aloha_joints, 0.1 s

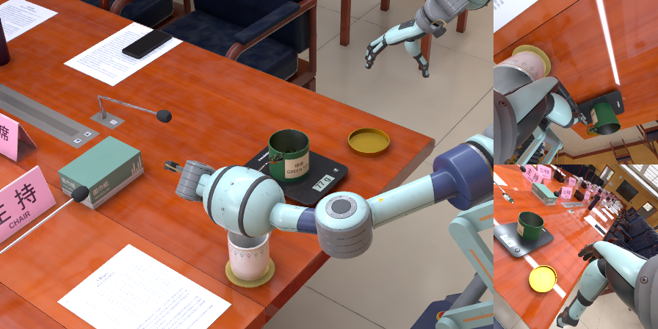R joints 100 40 -89 129 -115 82 -104, 465 -73 965, -1 0 -100, 97 26 -1, 96, tips 15 -21 117, 21 115 119, 4 116 120, -13 115 117. L joints 71 64 -72 63 128 -90 97, 554 394 898, 11 -98 -14, 17 -12 98, 0, tips 16 -40 124, 17 -52 125, 7 -45 63, -10 -44 56. Torso joints 314. Camera -331 1417 2041, 51 -59 -63, -78 -62 -5
[1.239, 1.123, -1.251, 1.098, 2.231, -1.575, 1.698, 0.00, 0.016, -0.040, 0.124, 0.017, -0.052, 0.125, 0.007, -0.045, 0.063, -0.010, -0.044, 0.056, 1.747, 0.702, -1.550, 2.251, -2.010, 1.424, -1.810, 1.00, 0.015, -0.021, 0.117, 0.021, 0.115, 0.119, 0.004, 0.116, 0.120, -0.013, 0.115, 0.117, 0.314]

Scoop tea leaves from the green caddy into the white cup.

[1.248, 1.216, -1.300, 1.106, 2.281, -1.572, 1.659, 0.00, 0.018, -0.058, 0.116, 0.020, -0.033, 0.116, 0.007, -0.045, 0.063, -0.010, -0.044, 0.056, 1.748, 0.702, -1.550, 2.252, -2.010, 1.425, -1.808, 1.00, 0.015, -0.022, 0.118, 0.021, 0.116, 0.119, 0.004, 0.116, 0.120, -0.013, 0.115, 0.117, 0.315]
